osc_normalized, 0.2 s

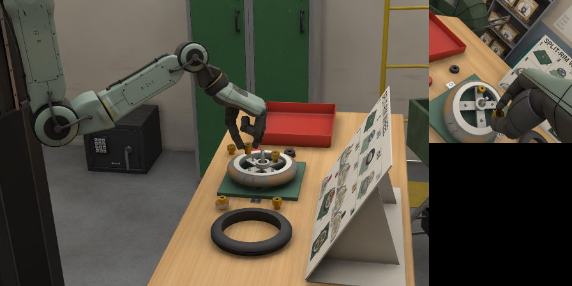R 411 311 122, 1 0 -100, 91 42 1, 7, tips 19 37 149, 21 73 150, 9 54 76, -13 51 68. Camera 1049 -1080 804, -42 81 -41, 89 45 -5

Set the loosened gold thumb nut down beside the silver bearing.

[0.037, -0.182, -0.008, -0.003, 0.008, -0.351, 1.00, 0.007, 0.017, -0.010, 0.001, -0.019, -0.010, 0.000, 0.000, 0.000, 0.000, 0.000, 0.000]
